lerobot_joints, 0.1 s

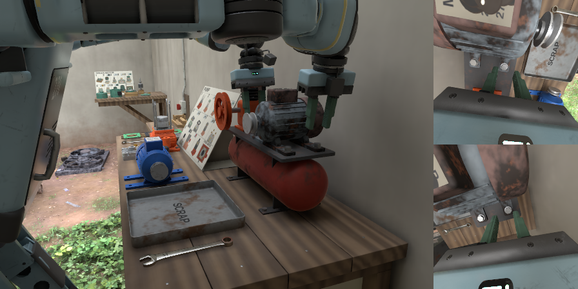R joints 110 12 -95 46 -77 81 -51, 646 -105 232, 0 18 -98, 99 -11 -2, 32. L joints 123 17 -115 74 -64 67 -47, 573 75 233, 0 -17 -99, -100 10 -2, 32. Torso joints 465. Base. Camera 185 -695 378, 32 91 -26, 94 -34 -2
{"right_j1.pos": 110.3, "right_j2.pos": 11.5, "right_j3.pos": -95.3, "right_j4.pos": 45.7, "right_j5.pos": -77.0, "right_j6.pos": 81.4, "right_j7.pos": -50.6, "right_grip.pos": 29, "left_j1.pos": 122.7, "left_j2.pos": 17.3, "left_j3.pos": -114.7, "left_j4.pos": 73.7, "left_j5.pos": -64.5, "left_j6.pos": 67.1, "left_j7.pos": -46.8, "left_grip.pos": 30, "t1.pos": 465.1, "forward.pos": 0.0, "left.pos": 0.0, "turn_left.pos": 0.0}

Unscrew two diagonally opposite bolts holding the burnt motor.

{"right_j1.pos": 108.5, "right_j2.pos": 10.0, "right_j3.pos": -96.2, "right_j4.pos": 43.1, "right_j5.pos": -76.9, "right_j6.pos": 79.9, "right_j7.pos": -40.3, "right_grip.pos": 24, "left_j1.pos": 120.5, "left_j2.pos": 17.1, "left_j3.pos": -114.9, "left_j4.pos": 73.0, "left_j5.pos": -65.7, "left_j6.pos": 65.7, "left_j7.pos": -58.7, "left_grip.pos": 24, "t1.pos": 466.9, "forward.pos": -0.2, "left.pos": 0.1, "turn_left.pos": 0.0}
